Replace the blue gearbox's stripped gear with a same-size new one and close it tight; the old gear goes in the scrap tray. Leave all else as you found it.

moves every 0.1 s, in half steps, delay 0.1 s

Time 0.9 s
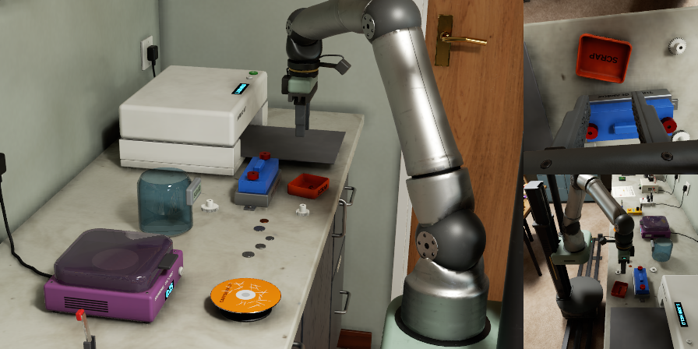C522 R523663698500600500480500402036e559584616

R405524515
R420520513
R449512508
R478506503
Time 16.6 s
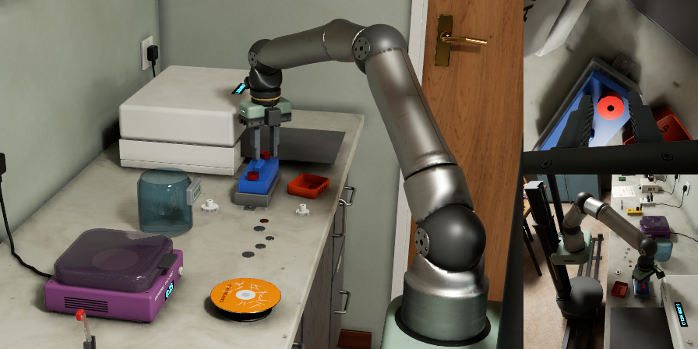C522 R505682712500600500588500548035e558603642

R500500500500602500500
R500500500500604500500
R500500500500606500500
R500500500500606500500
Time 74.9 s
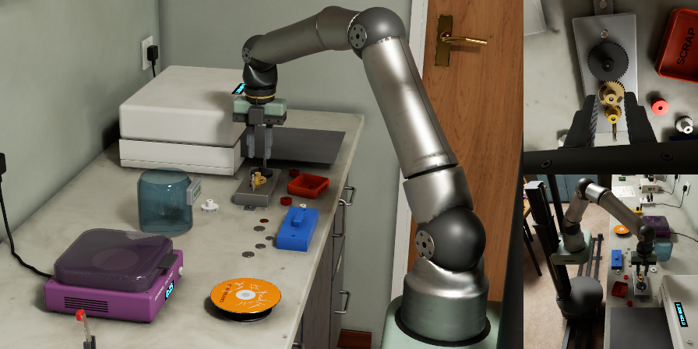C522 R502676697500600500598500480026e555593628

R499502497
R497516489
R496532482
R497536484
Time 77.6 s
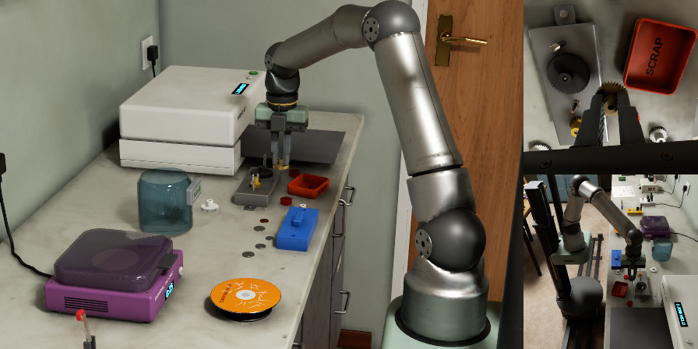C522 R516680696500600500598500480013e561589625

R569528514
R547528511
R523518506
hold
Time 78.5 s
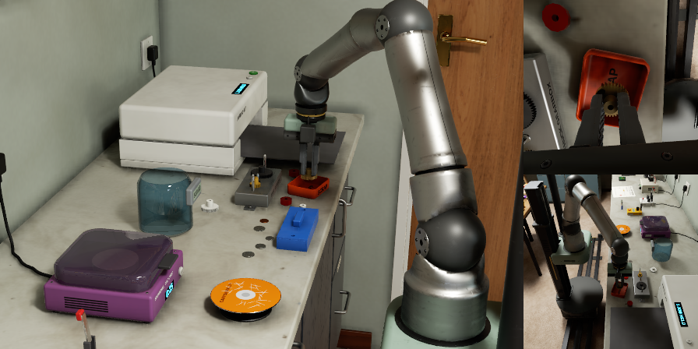C522 R530688699500600500598500480013e566589627

R500524500
R500512500
hold
hold
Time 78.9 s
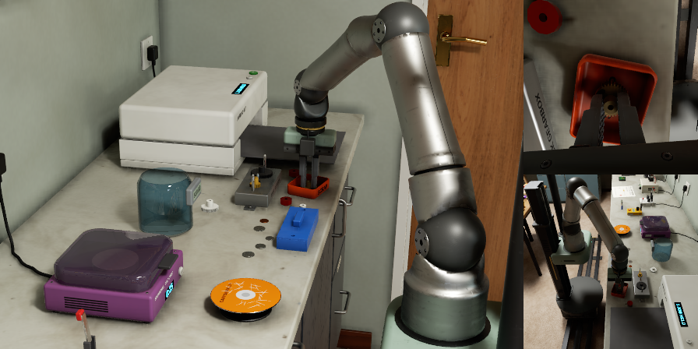C522 R530694699500600500598500480013e566591629

R500502500500500500510
R500502500500500500507
hold
hold
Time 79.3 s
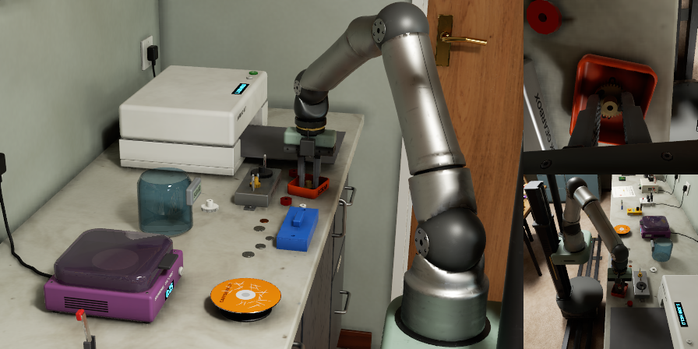C522 R530695699500600500598500480020e566591629

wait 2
R500476500500504500500
R498454499500514500506
R485446493500550500500
R469452485500588500500
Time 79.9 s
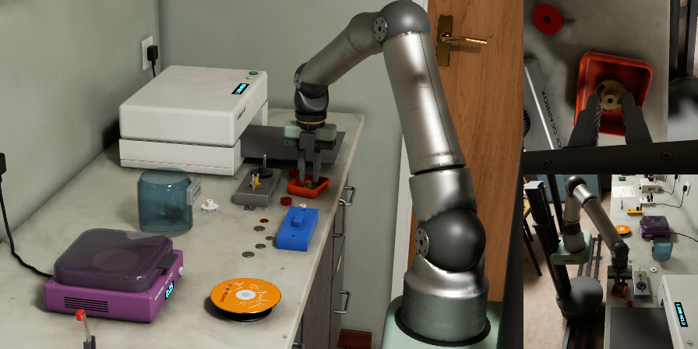C522 R530689699500600500597500476026e566589627

R444458473500602500500
R428466463500604500500
R416476460500604500500
R415484457500606500500
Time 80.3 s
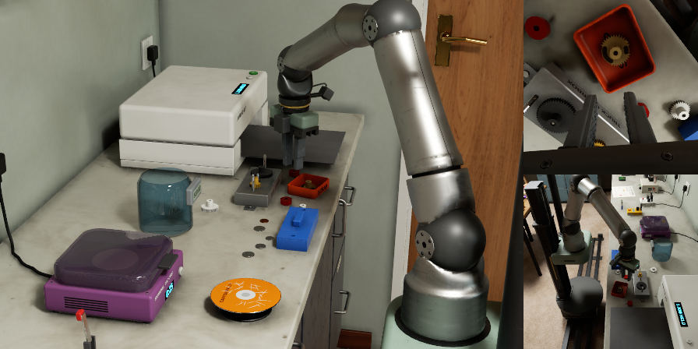C522 R519680694500600500556501417026e559587620

R415492457500606500500
R415496457500604500500
R415502457498604499500
R413508458500606500500
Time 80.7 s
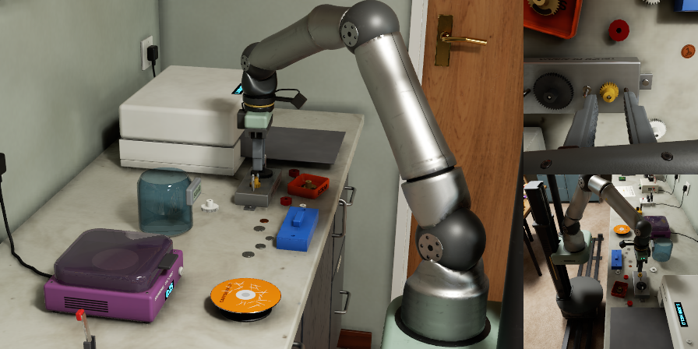C522 R500678684500600501479501402026e549588614

R416516460500606500500
R422524462499606502500
R442532470499606502500
R464536482500598500500
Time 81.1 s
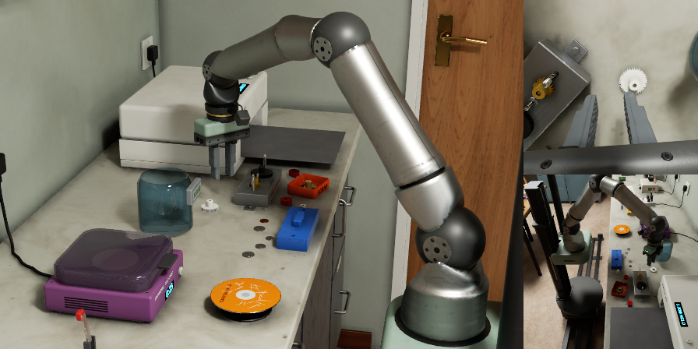C522 R481681675500600500414500449026e536592610

R482522492500560500500
R494506498
R502500501502502501500
hold
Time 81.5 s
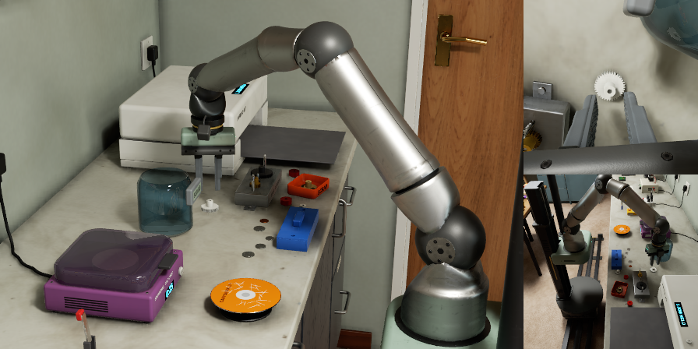C522 R476686672500600500400500493026e531595608

R500500500500500500500
R500504500
R500524500
R500542500
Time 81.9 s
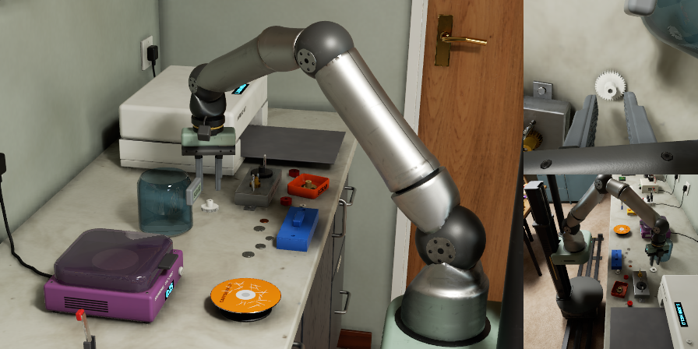C522 R476686672500600500400500493026e531595608

R500544500
R500532500
R500518500
hold
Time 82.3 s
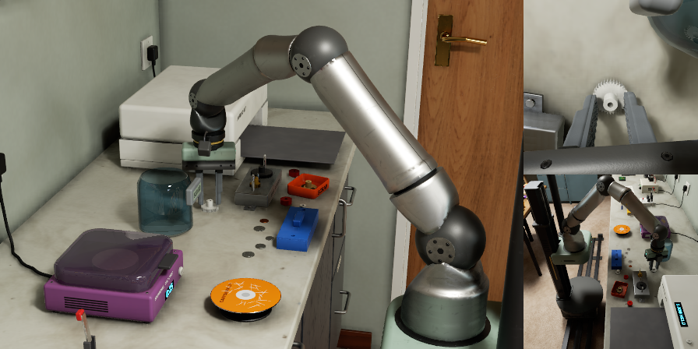C522 R476695672500600500400500493026e528598609

hold
hold
R500500500500500500474
hold
hold
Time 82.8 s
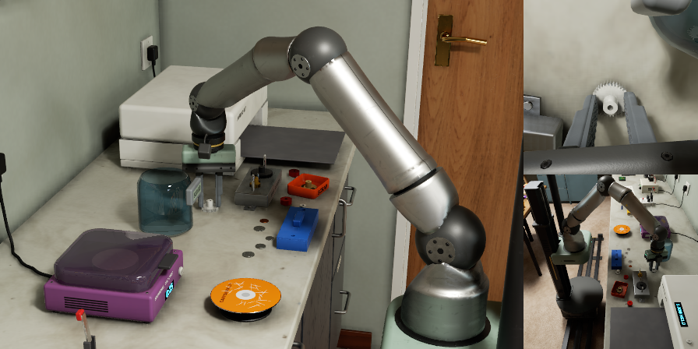C522 R476695672500600500400500493021e528598609

hold
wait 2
R501478503500476500500
R505458504500448500500
R515452511500420500500
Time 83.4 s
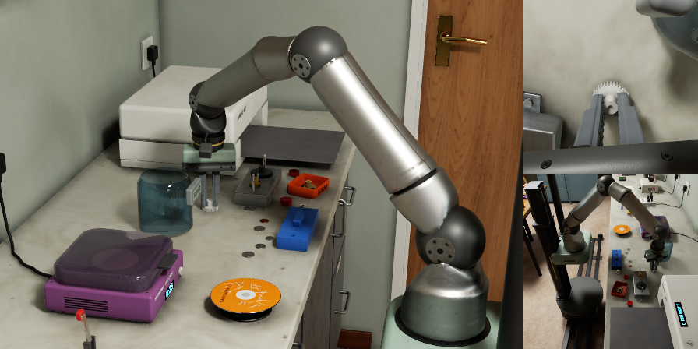C522 R476694673500600500401500486013e529597610

R523456520500400500500
R532462525498394499500
R535468528498390499500
R538476532500390500500
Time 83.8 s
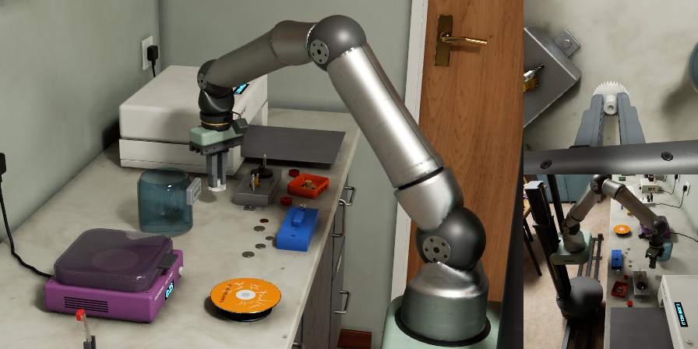C522 R481684676500600500434500425013e537593613

R541478535500390500500
R542482533500390500500
R541488535500390500500
R543492535500390500500
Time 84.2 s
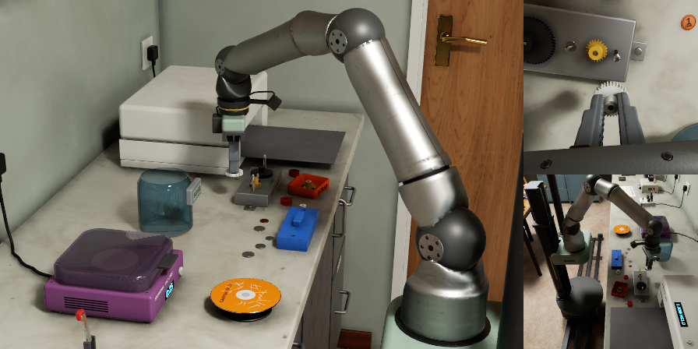C522 R490679684500600500514500401013e546591619

R541496535500390500500
R538506532500390500500
R534514526500398500500
R520518515500432500500
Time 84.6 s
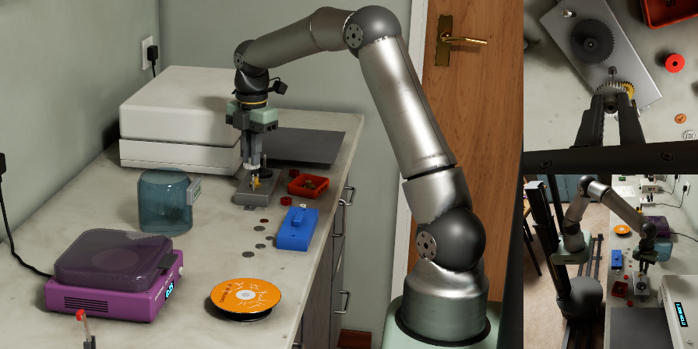C522 R499678691500600500583500445013e553592625

R505520504502466501500
R498520499
R500516500500498500500
R500510500
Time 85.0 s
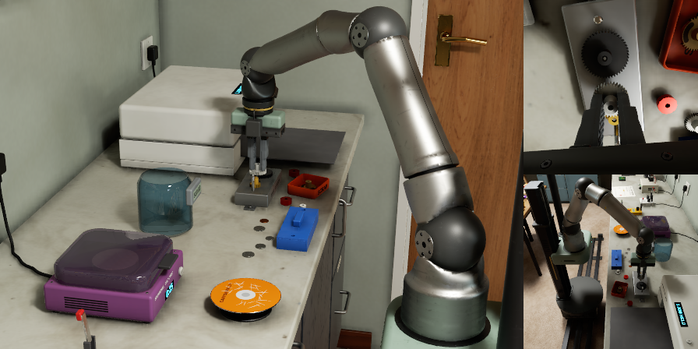C522 R501682693500600501597500476013e556592627

hold
hold
R500506500
R500512500
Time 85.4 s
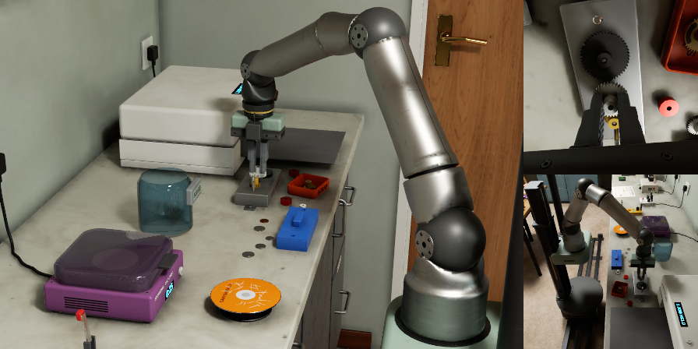C522 R501684693500600500597500476013e555593628

R500514500
R500512500
R500512500
R500510500
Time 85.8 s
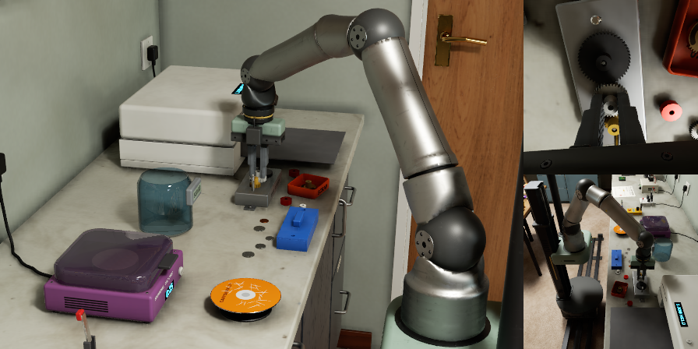C522 R502687693500600500597500476013e555593629

hold
hold
R500502500500500500513
hold
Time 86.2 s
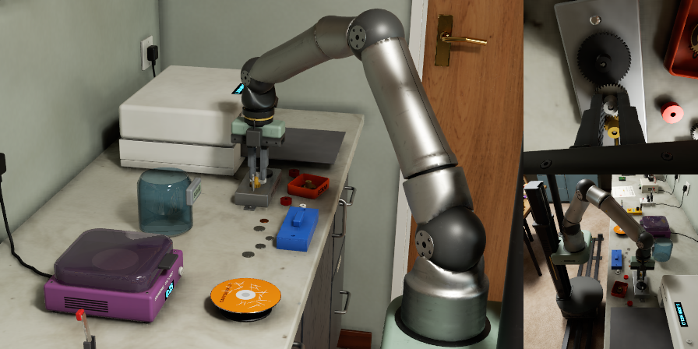C522 R502687693500600500597500476015e555594629

hold
hold
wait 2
R500480500
R501460498
